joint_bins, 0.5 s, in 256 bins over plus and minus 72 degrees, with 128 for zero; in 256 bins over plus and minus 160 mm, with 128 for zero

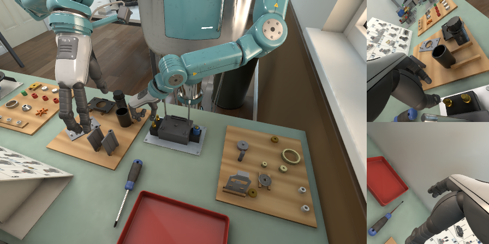R joints 61 42 -57 107 40 -84 53, 531 -199 305, 0 0 -100, 100 0 0, 96, tips 15 -12 123, 21 106 124, 4 106 125. L joints 51 -2 -83 70 58 -47 -16, 367 -155 100, -1 0 -100, -12 99 0, 17, tips 15 -25 124, 15 -69 126, 6 -43 74. Torso joints 428. Base. Camera 801 0 567, -67 -3 -74, -5 100 1

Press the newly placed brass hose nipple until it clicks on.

128 128 128 128 128 128 128 255 128 128 128 128 128 128 128 128 128 127 128 125 124 129 133 126 45 128 128 128 128 128 128 128 128 128 128 128 128 128
